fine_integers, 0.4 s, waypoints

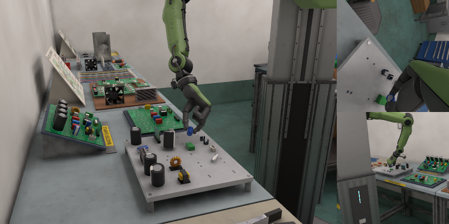R 239 -435 53, 68 -30 -67, 6 93 -36, 4, tips 15 33 124, 16 60 125, 7 45 63, -10 43 56. Base. Camera 1121 -441 414, -94 -7 -33, -7 100 -2
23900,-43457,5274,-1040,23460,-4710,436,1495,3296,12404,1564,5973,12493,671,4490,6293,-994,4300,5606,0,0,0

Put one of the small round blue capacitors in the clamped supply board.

24176,-43138,5660,-3624,22681,-7114,0,1702,5266,11709,1834,4198,11798,666,4499,6295,-991,4223,5567,0,0,2
